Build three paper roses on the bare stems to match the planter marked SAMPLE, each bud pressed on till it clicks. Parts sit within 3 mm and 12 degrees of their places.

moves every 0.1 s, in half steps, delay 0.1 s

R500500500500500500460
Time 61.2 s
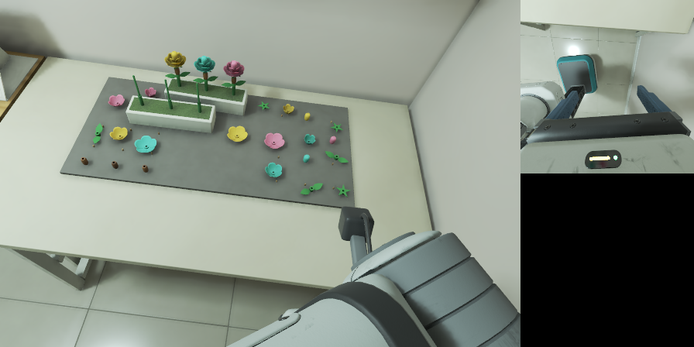C557 R525602258500600500600500505110e444520218

R486500510500500500460
R464500525500500500460
R439498543
R420498557500500500460
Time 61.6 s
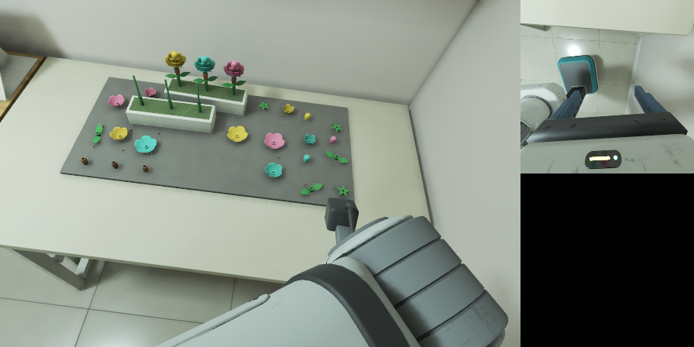C557 R520602261500600500600500505096e442520218

R411500563500500500460
R407500565500500500460
R405500562502500500460
R405500562502500502462
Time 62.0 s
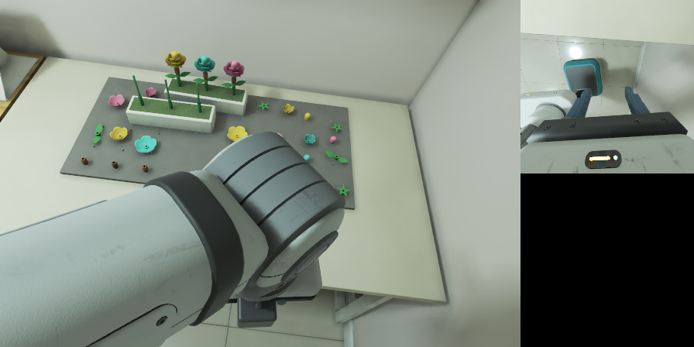C557 R503602273501600499600499505060e434519216

R406500560
R404500560
R404500560
R404498560
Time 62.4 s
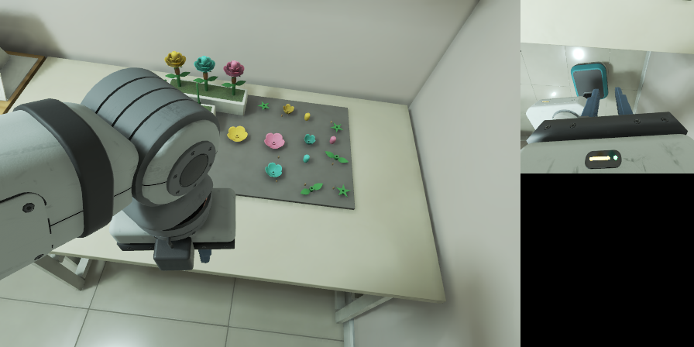C557 R484602285500600500600500505026e430518214

R404500558
R402500558
R400500555
R400500555
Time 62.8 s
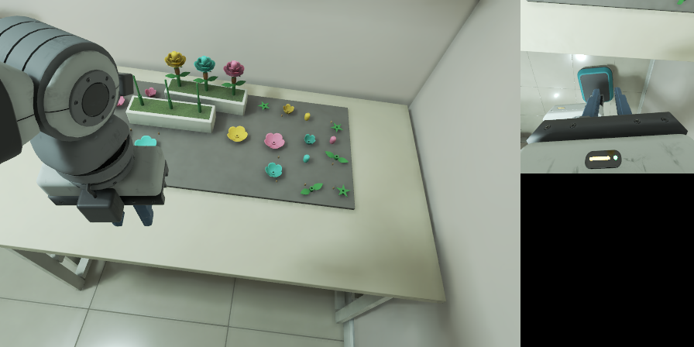C557 R464602297500600500600500505026e429518214

R400500555
R400498555
R401500553
R399500553
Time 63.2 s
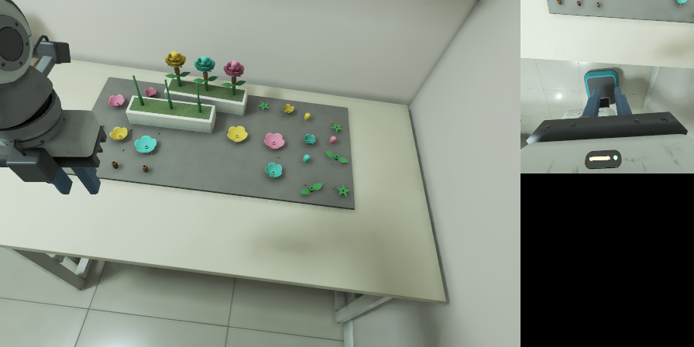C557 R444602307500600500600500505026e428518218

R404500548
R412498543
R432500534
R452500525
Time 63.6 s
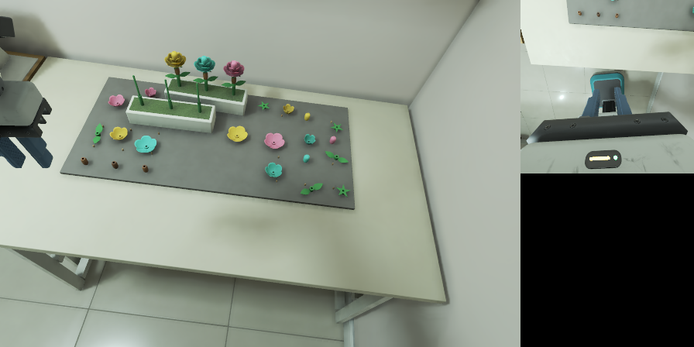C557 R426602317500600500600500505026e426519226

R474500514
R489500506
hold
hold
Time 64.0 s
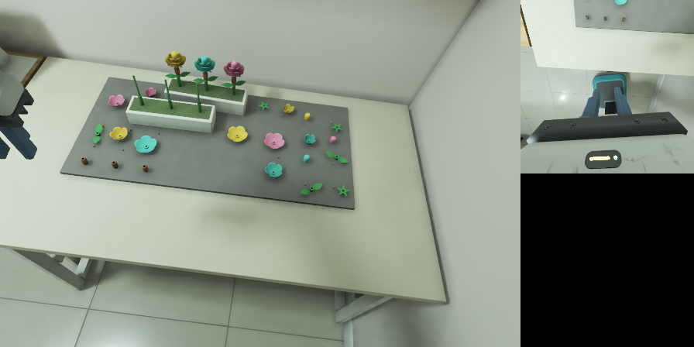C557 R421602319500600500600500505026e425520229

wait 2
B500500495
B500500486
B500500474
B500500461
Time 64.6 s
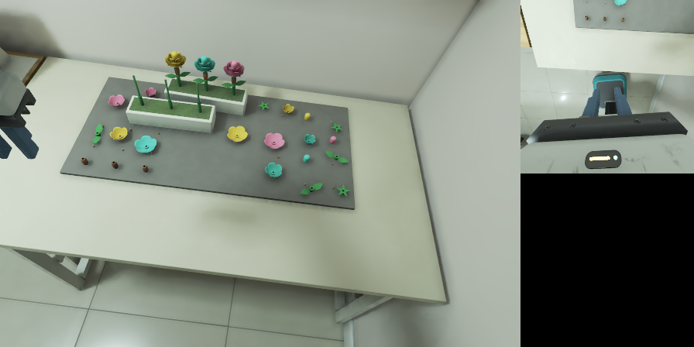C557 R422602319500600500600500504026e425520229

R502500500 B500500448
R502498498500502500500 B500499436
R504500501 B500499425
B500499414
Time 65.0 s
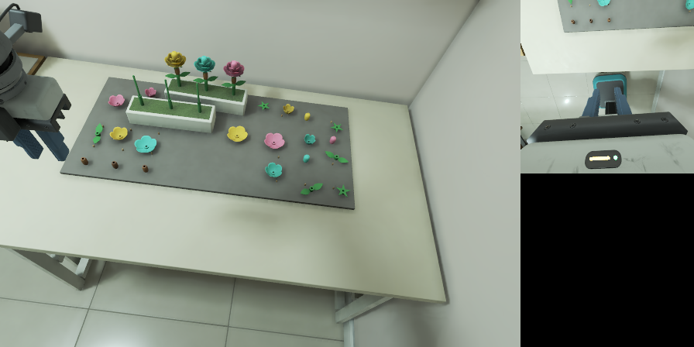C557 R434602319500600500600500494026e428520229

B500498405
R502500500 B500497395
B500497386
R500498498 B500495382
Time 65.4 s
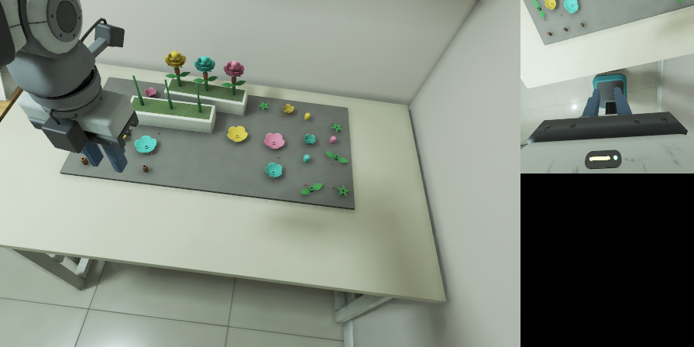C557 R456602316500600500597500475026e433520228

B501494379
B498495374
B499493372
R498498498 B501489380
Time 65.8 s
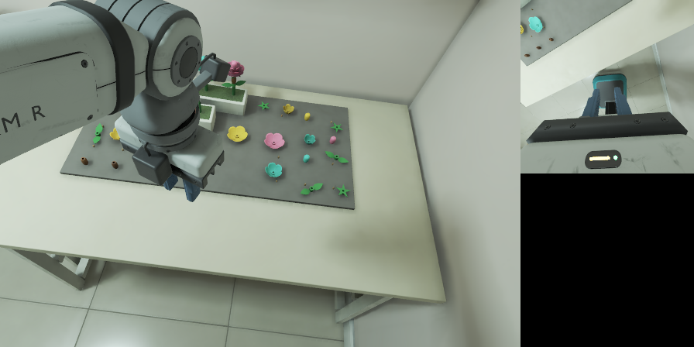C557 R483602305500600500588500452026e440520226

B500490380
B498491379
B503485393
B503484403
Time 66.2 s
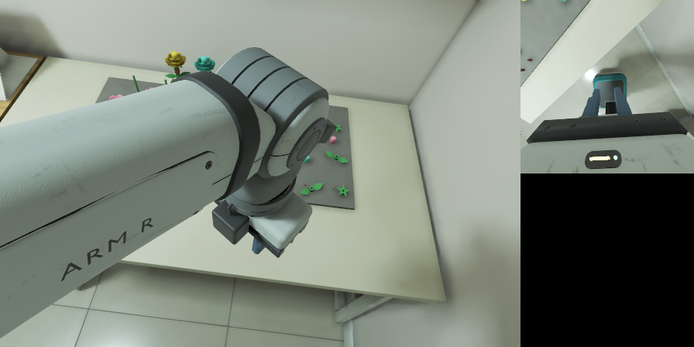C557 R508601288500600500573500432026e446520222

B500488409
B502484420
B503481434
R508506501 B500483443
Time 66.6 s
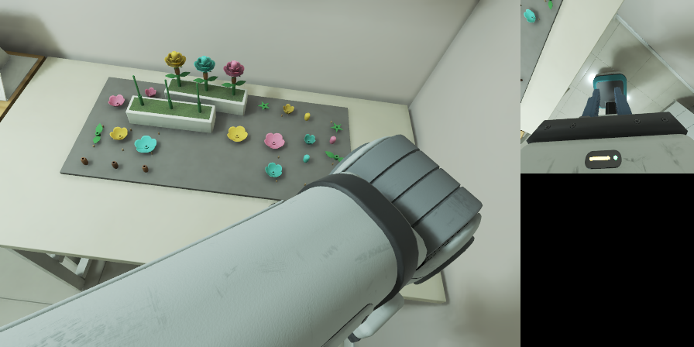C557 R526602271500600500559500419026e452520218

B500482449
B500480463
B499480471
B499480481
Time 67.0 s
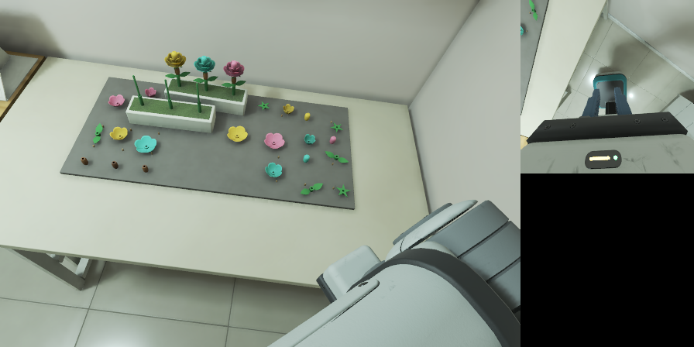C557 R533602262500600500550500414026e454520216

B502479496
R502500500 B507479510
R502500502500498500500 B513480528
R499500506 B517481550
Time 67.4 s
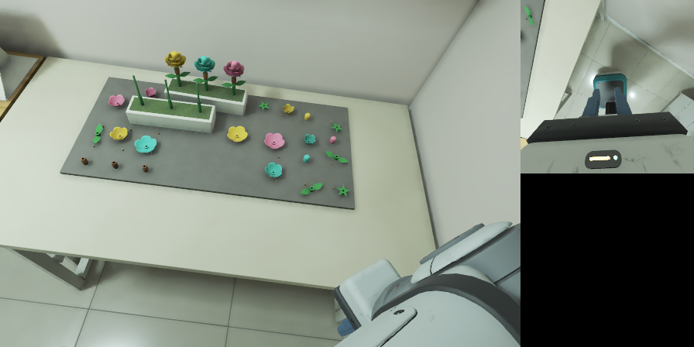C557 R536602260500600500548500412026e456520216

B522482572
R498500502 B527484591
B532486607
R499502506 B535487621
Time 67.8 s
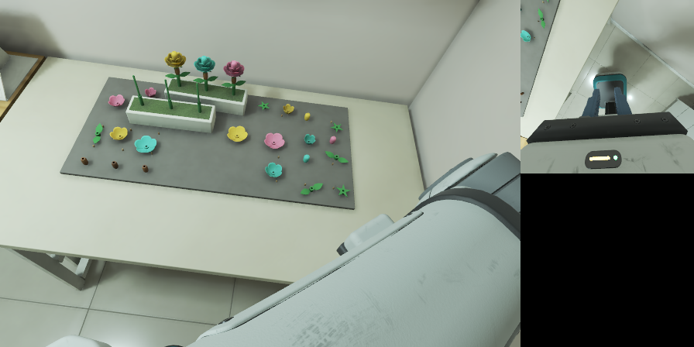C557 R539602274500600500555500417026e462520222

B539490632
B543494640
R501504508 B544495645
B543496649
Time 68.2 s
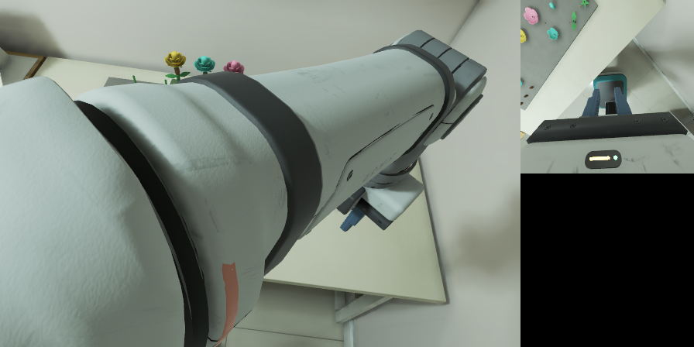C557 R534602304500600500571500430026e470520236

B547502646
B547505643
B543502638
B545508629
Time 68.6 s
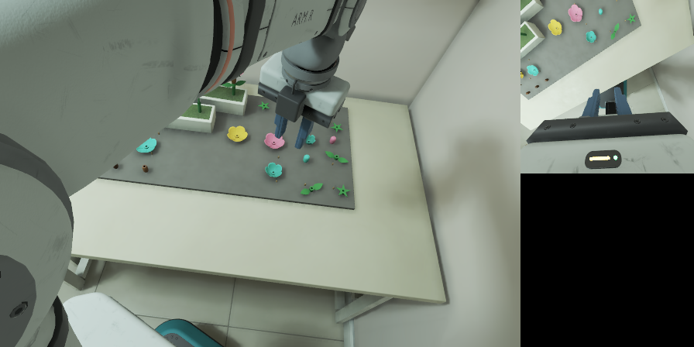C557 R517603336500600499588500453026e474520254

B546513604
B538506586
B533507580
R504494490 B530512558
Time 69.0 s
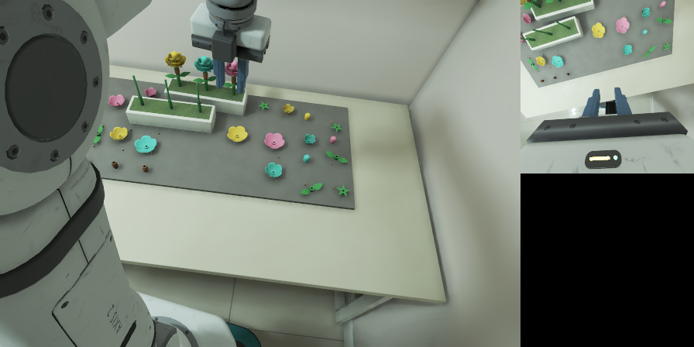C557 R493602361499600500598501478026e473520272

B523511543
B516510532
R510492489 B512513513
R497502506 B506514503
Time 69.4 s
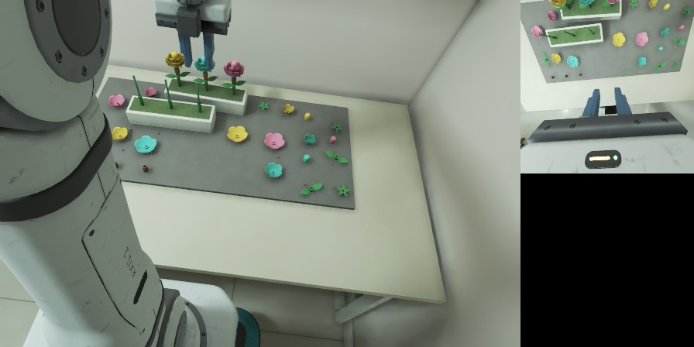C557 R479601373500600500600500491026e471520283

hold
hold
hold
hold
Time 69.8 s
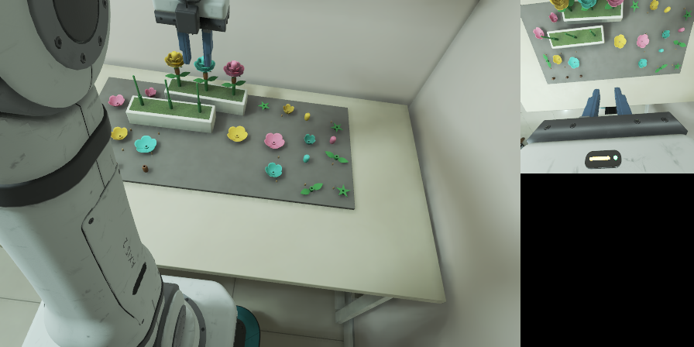C557 R479602375500600500600500491026e471520285

hold
hold
R500500500
hold
